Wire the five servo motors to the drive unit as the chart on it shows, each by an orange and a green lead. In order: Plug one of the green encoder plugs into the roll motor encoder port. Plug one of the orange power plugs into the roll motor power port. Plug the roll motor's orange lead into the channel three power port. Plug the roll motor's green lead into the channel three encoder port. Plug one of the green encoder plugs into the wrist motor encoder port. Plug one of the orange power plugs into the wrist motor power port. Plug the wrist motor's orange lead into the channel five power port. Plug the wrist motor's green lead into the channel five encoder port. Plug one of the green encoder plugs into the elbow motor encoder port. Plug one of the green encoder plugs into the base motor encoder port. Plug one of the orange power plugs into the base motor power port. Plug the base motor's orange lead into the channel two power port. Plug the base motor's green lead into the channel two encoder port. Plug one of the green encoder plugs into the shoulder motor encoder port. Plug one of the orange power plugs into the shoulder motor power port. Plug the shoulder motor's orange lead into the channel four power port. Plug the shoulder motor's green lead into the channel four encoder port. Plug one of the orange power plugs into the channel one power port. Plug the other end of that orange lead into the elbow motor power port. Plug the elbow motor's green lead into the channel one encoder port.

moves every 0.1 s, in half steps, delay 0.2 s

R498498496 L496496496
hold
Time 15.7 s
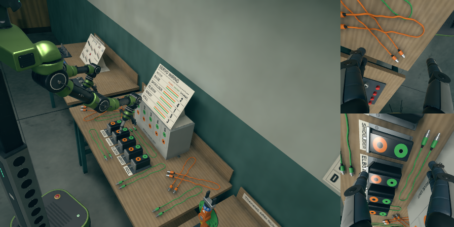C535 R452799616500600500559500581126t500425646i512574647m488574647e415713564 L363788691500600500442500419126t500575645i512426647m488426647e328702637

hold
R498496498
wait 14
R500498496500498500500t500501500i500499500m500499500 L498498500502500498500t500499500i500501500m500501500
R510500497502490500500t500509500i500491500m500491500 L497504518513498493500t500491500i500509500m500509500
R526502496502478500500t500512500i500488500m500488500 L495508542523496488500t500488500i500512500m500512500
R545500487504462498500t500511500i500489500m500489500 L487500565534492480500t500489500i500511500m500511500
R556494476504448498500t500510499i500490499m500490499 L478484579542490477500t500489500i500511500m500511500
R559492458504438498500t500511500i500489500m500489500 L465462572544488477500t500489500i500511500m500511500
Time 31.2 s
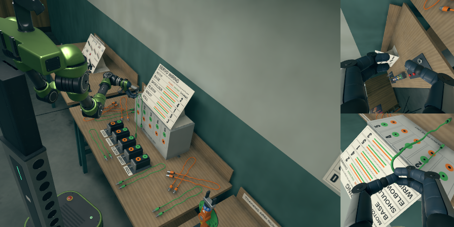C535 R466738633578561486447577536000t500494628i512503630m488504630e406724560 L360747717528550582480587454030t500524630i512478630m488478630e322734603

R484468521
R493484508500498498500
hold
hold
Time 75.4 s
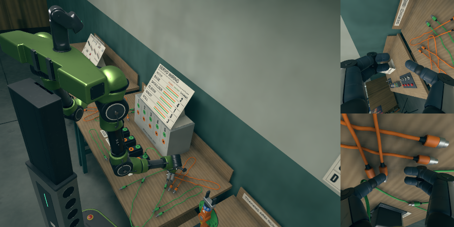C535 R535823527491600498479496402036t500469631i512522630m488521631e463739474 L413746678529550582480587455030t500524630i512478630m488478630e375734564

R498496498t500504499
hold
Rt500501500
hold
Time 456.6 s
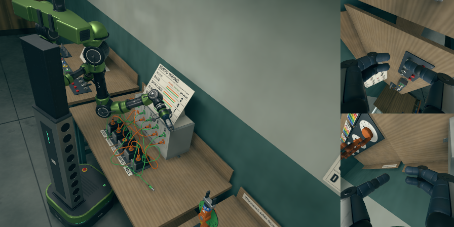C535 R529739546551578465492545589029t500476629i512523631m488523630e419737586 L362785732510581558435549442028t500523629i512478631m488478630e315737643

L532576468469428486500
L532568468467428490500
L532560468464430493500
L532552470460432497500
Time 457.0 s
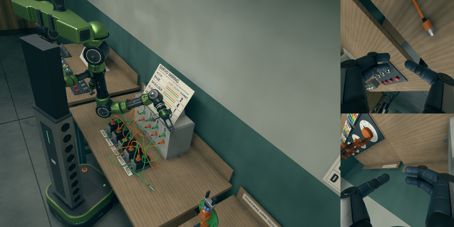C535 R529739546551578465492545589029t500476629i512523631m488523630e420737586 L368800727495589545472542414028t500523629i512478631m488478630e321738650

L530546470458434499500
L528544472458436501500
L526546474462442501500
L517552481472458500500
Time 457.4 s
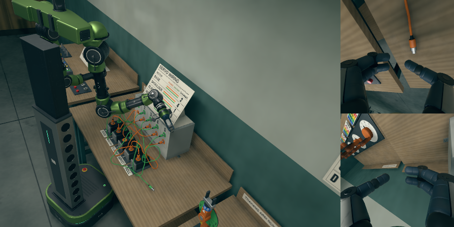C535 R529739546551578465492545589029t500476629i512523631m488523630e420737586 L374811721484597520511522403028t500523629i512478631m488478630e328737660

L509556489484476499500
L503542492
L498522496
hold
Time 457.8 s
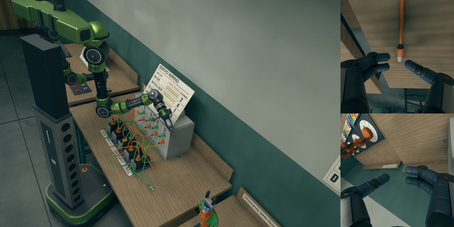C535 R529739546551578465492545589029t500476629i512523631m488523630e419737586 L377820717480598497538505408028t500523629i512478631m488478630e334735669

hold
hold
L498500500500500500500
L498500500500498500500
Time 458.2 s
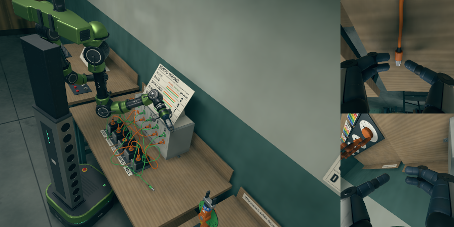C535 R529739546551578465492545589029t500476629i512523631m488523630e419737586 L377822717481598496539504408028t500523629i512478631m488478630e335735670

L498508498500494500500
L496518496500492498500
L494526496500492498500
L496528498
L496530498
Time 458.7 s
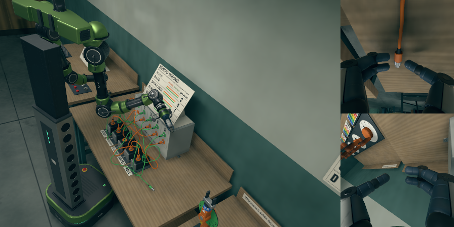C535 R529739546551578465492545589029t500476629i512523631m488523630e419737586 L377825717481598495542504409028t500523629i512478631m488478630e335735670

L498528498
L498520498
hold
hold
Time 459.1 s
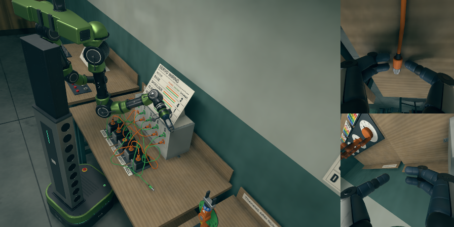C535 R529739546551578465492545589029t500476629i512523631m488523630e419737586 L377830716482598495543503410028t500523629i512478631m488478630e336734672

Lt500501501
hold
hold
Lt500496501i500505500m500505500
hold
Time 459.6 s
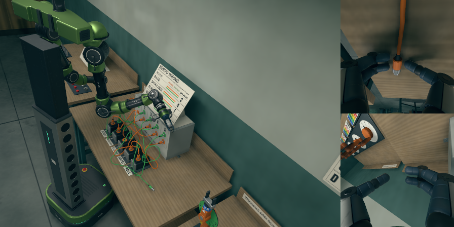C535 R529739546551578465492545589029t500476629i512523631m488523630e419737586 L377830716482598495543503410027t500522628i512478630m488478630e336734672

Lm500505500
Lt500496501i500504500m500505500
Lt500496501i500504500m500505500
Li500504501m500505500
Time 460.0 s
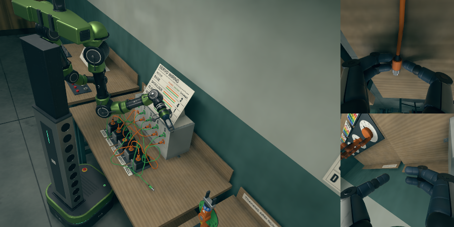C535 R529739546551578465492545589029t500476629i512523631m488523630e420737586 L377830716482598495543503410019t500519628i512483630m488483630e336734672

Lt500502501i500504501m500499500
Lt500497498i500502499m500503498
Lt500488493i500508496m500509495
L496504500t500481487i500513492m500515491
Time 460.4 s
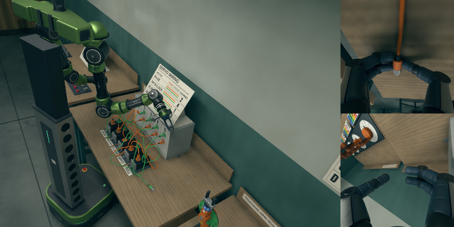C535 R529739546551578465492545589029t500476629i512523631m488523630e420737586 L377830716482598495543503410015t500517629i512486631m488485631e336734672

Lt500481487i500514492m500515491
Li500515492m500516491
Lt500483489
hold
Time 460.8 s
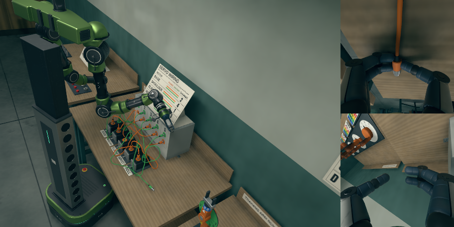C535 R529739546551578465492545589029t500476629i512523631m488523630e419737586 L377830717482598495543503410010t500514626i512486629m488486630e336734673

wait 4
L496472498
L500444500500502500500
L518422503504516496500t500486492i500512494m500513493
L540418507509534491500t500488494i500511495m500512494
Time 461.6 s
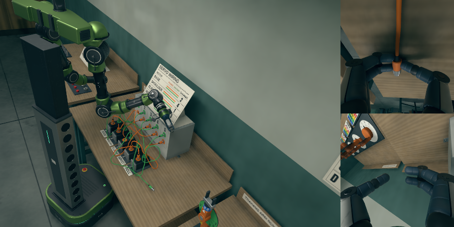C535 R529739546551578465492545589029t500476629i512523631m488523630e419737586 L377828716482598495543504410010t500514626i512486629m488486630e336734672

L563426511515550485500t500486492i500513493m500514493
L579438512517562481500t500484490i500514492m500515492
L589448511520568479500
L593452511520570479500
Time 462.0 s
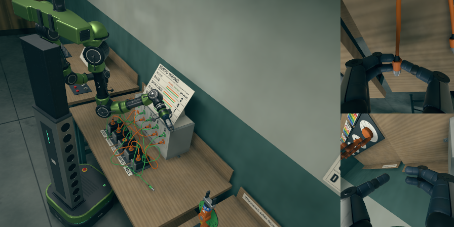C535 R529739546551578465492545589029t500476629i512523631m488523630e419737586 L385815718488599504524507403011t500514627i512486629m488487630e335735668

L595454511520570477500t500483489i500515491m500516491
L594452509520570477500
L592450507520570477500
L590448505522570480500t500485491i500514492m500515492
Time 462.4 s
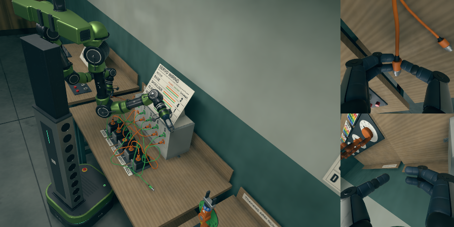C535 R529739546551578465492545589029t500476629i512523631m488523630e419737586 L402807721505598518484519403010t500514627i512486629m488487630e339734669

L588446500520570479500t500487492i500513493m500513493
L585446492519572481500t500489494i500511494m500511494
L580446480517572483500
L573450465517572485500
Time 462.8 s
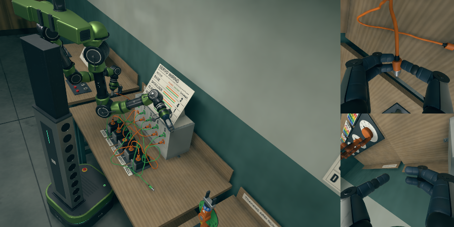C535 R529739546551578465492545589029t500476629i512523631m488523630e419737586 L418798722526594523450534420011t500514627i512486629m488487630e344733669

L562454446517572485500
L555458430515574487500
L545462411515574489500
L538464396515574491500
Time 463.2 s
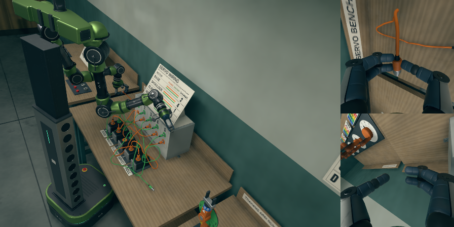C535 R529739546551578465492545589029t500476629i512523631m488523630e419737586 L432789715543588517425546453011t500514627i512486629m488487630e347732668

L531466384513574493500
L525466377513576493500
L519466375512576495500
L517466375512574495500
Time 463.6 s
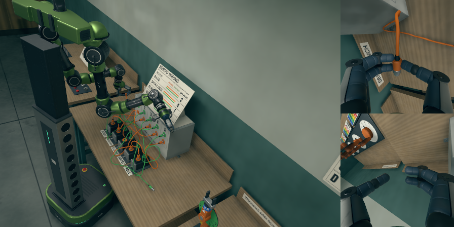C535 R529739546551578465492545589029t500476629i512523631m488523630e419737586 L439783697552585503415553493011t500514627i512486630m488487630e346734663

L519466379512574495500
L525468383512574495500
L536470392513576493500
L547476401515574493500
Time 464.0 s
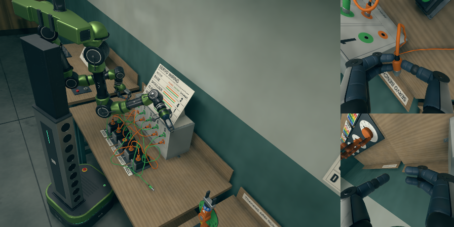C535 R529739546551578465492545589029t500476629i512523631m488523630e419737586 L443777675552584486423554535011t500514627i512486630m488487630e344735657

L554490416515570493500
L555508430513560493500
L541540457508540495500t500488493i500512493m500512493
L523568482t500486492i500513492m500514493
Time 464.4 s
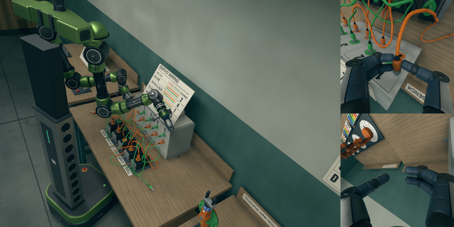C535 R529739546551578465492545589029t500476629i512523631m488523630e419737586 L452774658546584472448551568011t500514627i512486630m488487630e349733654

L510588499t500484490i500515491m500515491
L506592506t500483489i500516490m500516491
L506588506500500500500
L506576506
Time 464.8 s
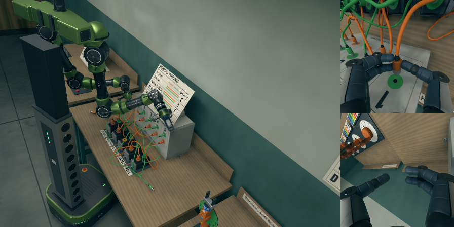C535 R529739546551578465492545589029t500476629i512523631m488523630e419737586 L457786655543584468458550576011t500514627i512486629m488487630e353732653

L502550504t500482487i500515492
hold
Lt500483489i500514493m500515492
Lt500487493i500511495m500512494
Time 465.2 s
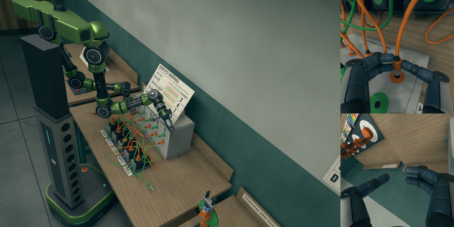C535 R529739546551578465492545589029t500476629i512523631m488523630e419737586 L458798656543585468458550576010t500514627i512486629m488487630e356731654

Lt500488493
hold
hold
hold
hold
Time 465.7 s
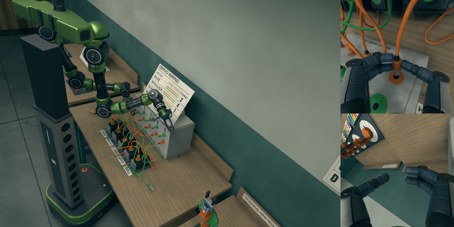C535 R529739546551578465492545589029t500476629i512523631m488523630e419737586 L458799656543584468458550576011t500514627i512486630m488486630e355731654

hold
L496498500
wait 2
L500498502502500496500
L504496504502502494500
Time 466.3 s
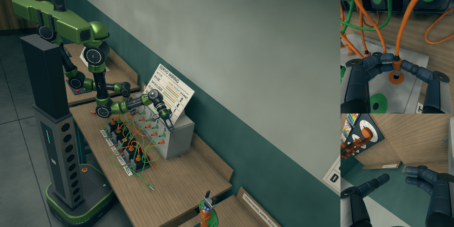C535 R529739546551578465492545589029t500476629i512523631m488523630e419737586 L458799656543585468458550576011t500514627i512486630m488486630e355731654

L508496505
L508496507
L508500505
L508502505
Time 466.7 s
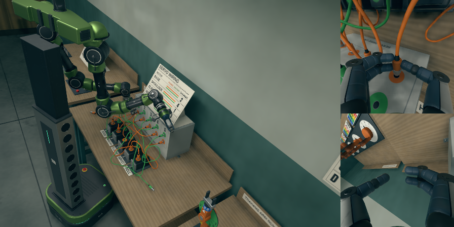C535 R529739546551578465492545589029t500476629i512523631m488523630e419737586 L458798657544584468460550577011t500514627i512486630m488486630e355731654

hold
L504500502
L502498502
L502498504
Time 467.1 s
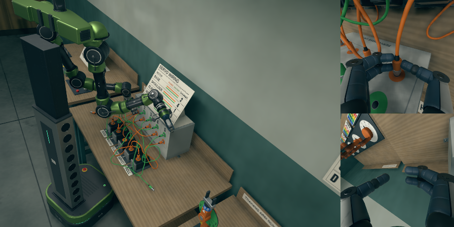C535 R529739546551578465492545589029t500476629i512523631m488523630e419737586 L460799657545584468460550577011t500514627i512486630m488486630e357731654

hold
Lt500486491i500513493m500514492
Lt500484489i500514492m500515491
Lt500482487i500516491m500517490
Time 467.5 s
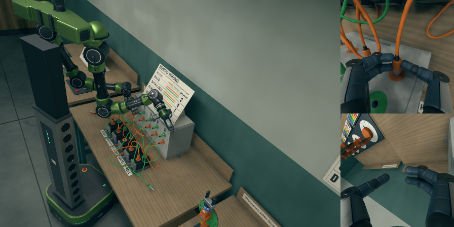C535 R529739546551578465492545589029t500476629i512523631m488523630e419737586 L461799658544584468460550577011t500514627i512486630m488486630e358730654

Lt500482488
hold
L504498502
L508498507
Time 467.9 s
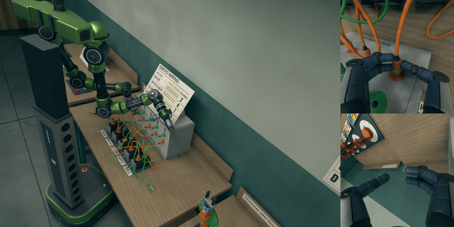C535 R529739546551578465492545589029t500476629i512523631m488523630e419737586 L461799658544584468460550577010t500513626i512486630m488486630e358730654

L513498511
L517498513
L517496513
L515496511
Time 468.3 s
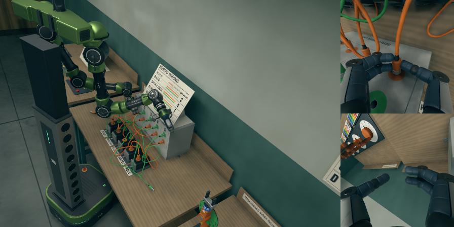C535 R529739546551578465492545589029t500476629i512523631m488523630e419737586 L462799658544584468460550577010t500513626i512486630m488486630e359730655

L510498507
L504498504
L498498500
L494498498
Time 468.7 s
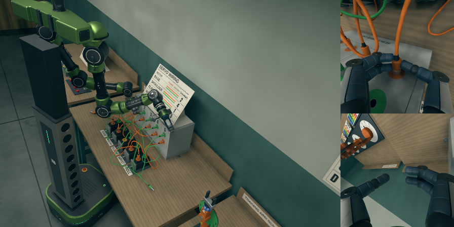C535 R528739545552578465492545589029t500476629i512523631m488523630e419737586 L462799659544584469460550577010t500513626i512486630m488486630e360729655

L492498495
hold
Lt500486491i500513493m500514492
Lt500487493i500512494m500513493
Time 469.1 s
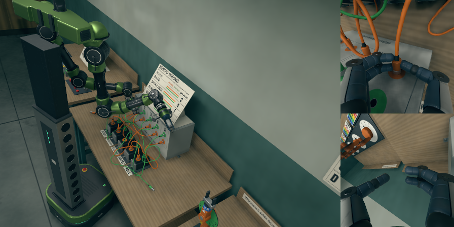C535 R529739546551578465492545589029t500476629i512523631m488523630e420737586 L462799659545584469460550577010t500513626i512486630m488486630e359730655

Lt500485491i500513493m500514492
Lt500484489i500515492m500516491
Lt500483488i500516491m500516490
L494500498t500489493i500510494m500511494
L496498500t500501499i500499498m500500498
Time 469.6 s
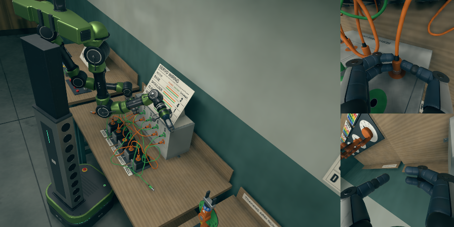C535 R529739546551578465492545589029t500476629i512523631m488523630e419737586 L462799659545584468460550577010t500513627i512486630m488486631e359730655

Lt500510503i500492501m500492500
L494496500t500511503i500491501m500490500
L481476507t500511503i500491501m500490500
L469452512t500505501i500493500m500495500
L465424515t500501500i500495500m500499500
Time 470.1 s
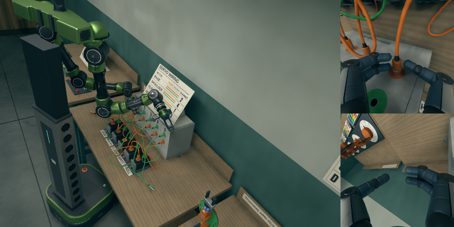C535 R529739546551578465492545589029t500476629i512523631m488523630e419737586 L462798659544584468460550577026t500522629i512479631m488479631e359730655

L469408514t500499500i500499500
L471398512502498498500i500502500
L463400513502496498500
L432420529502488496500
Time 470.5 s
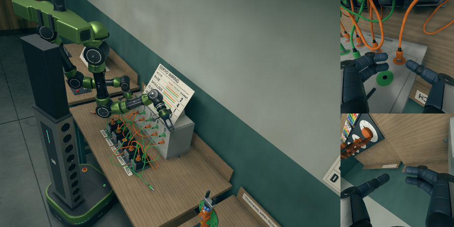C535 R529739546551578465492545589029t500476629i512523631m488523630e419737586 L457785661545584469460550577032t500525630i512474631m488476630e353732655

L398444549504480494500
L386460580505472492500
L392466606505466490500
L405468625505462490500
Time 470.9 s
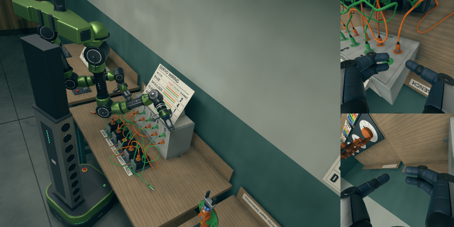C535 R529739546551578465492545589029t500476629i512523631m488523630e419737586 L445772667549583474455550574031t500524630i512477631m488477630e344735655

L414470634505460490500
L416470636505458490500
L414470636507456490500
L412468634507456488500
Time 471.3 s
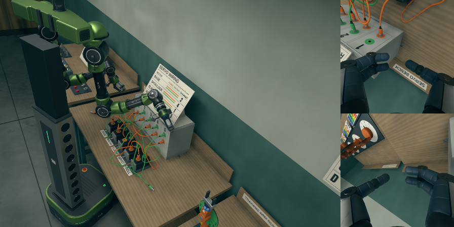C535 R529739546551578465492545589029t500476629i512523631m488523630e419737586 L429767689558580488443551564031t500524630i512477631m488477630e330737654

L410468634507456488500
L410466634509456489500
L408468634509456491500
L410468632509456491500
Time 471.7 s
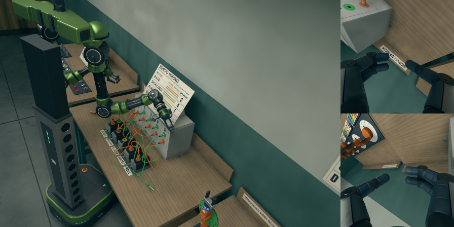C535 R529739546551578465492545589029t500476629i512523631m488523630e420737586 L414761712564576506432554550031t500524630i512477631m488477630e324738653

L410468632509458489500
L413468626509458489500
L415468618509460491500
L429474599507466492500
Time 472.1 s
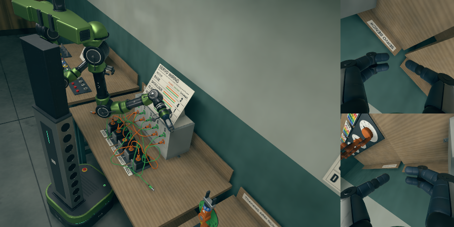C535 R529739546551578465492545589029t500476629i512523631m488523630e420737586 L399755735565571526425556534031t500524630i512477631m488477630e324738654

L444480576506474494500
L465488546504484496500
hold
hold
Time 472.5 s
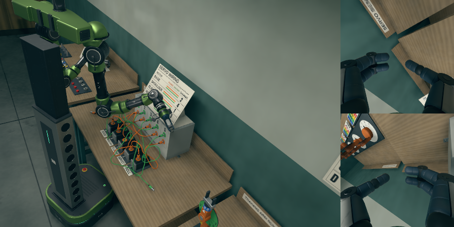C535 R529739546551578465492545589029t500476629i512523631m488523630e419737586 L387751752562567540422559522031t500524630i512477631m488477630e325737657

hold
L498498500
hold
B499498500
B497492500
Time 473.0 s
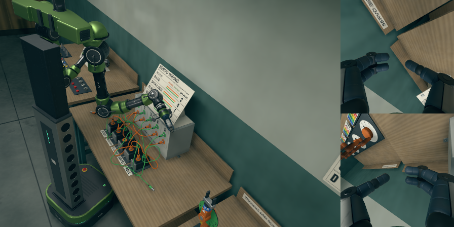C535 R529739546551578465492545589029t500476629i512523631m488523630e419737586 L386751753561567542422559520031t500524630i512477631m488477630e325737658

B493482500
B489472500
B486464500
B484457500
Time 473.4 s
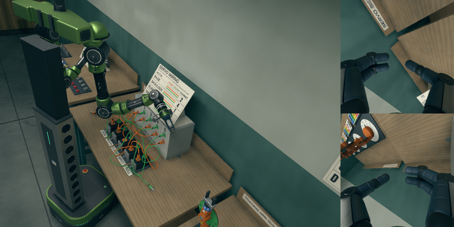C535 R531738543552578465492546589029t500476629i512523631m488523630e422737583 L388751750562567542422559520031t500524630i512477631m488477630e328737655

B481451500
B479446500
B478442500
B477440500
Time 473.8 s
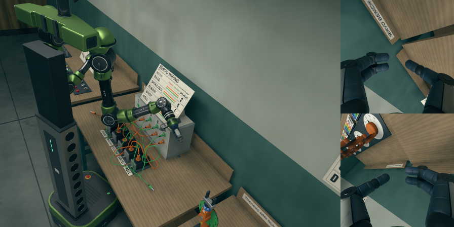C535 R543739523551578465492545589029t500476629i512523631m488523630e433737566 L401751731561567542422559520031t500524630i512477631m488477630e338737638

B476440500
B477441499
B478444499
B480448500
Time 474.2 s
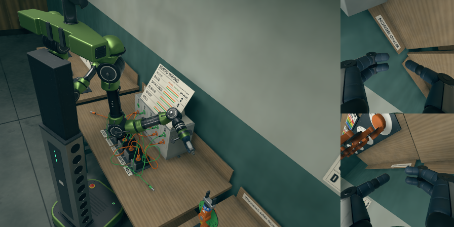C535 R559739499551578465492545589029t500476629i512523631m488523630e448737543 L417751707561567542422559520031t500524630i512477631m488477630e354737615

B482453500
B484459500
B487467500
B491476500
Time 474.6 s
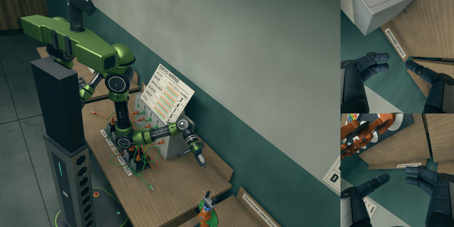C535 R572739479551578465492545589029t500476629i512523631m488523630e461737522 L430750686561567542422559521031t500524630i512477631m488477630e368737594

B494485500
hold
hold
hold
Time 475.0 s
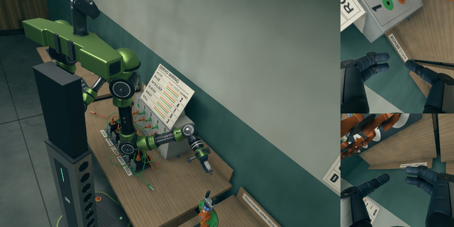C535 R578739470551578465492545589029t500476629i512523631m488523630e468737511 L436750678561567542422559521031t500524630i512477631m488477630e374737584

hold
hold
hold
hold
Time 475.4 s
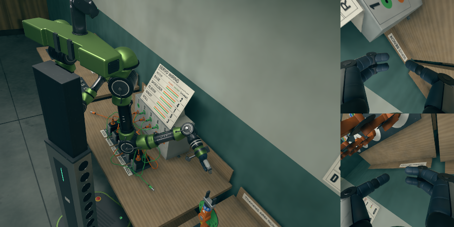C535 R577738472552578465492545589029t500476629i512523631m488523630e468737511 L435751679562567542422559520031t500524630i512477631m488477630e374737583

hold
hold
hold
L479518507496492502500t500498500i500501500m500501500
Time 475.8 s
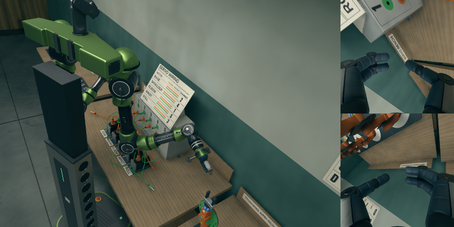C535 R578739470551578465492545589029t500476629i512523631m488523630e468737511 L435750678561567542422559521031t500524630i512477631m488477630e374737583

L459538513492482503500t500495498i500503499m500503499
L434564519485472507500t500498499i500502500m500502500
L416580526481464511500t500501500i500501500m500501500
L403594531479458513500t500502501
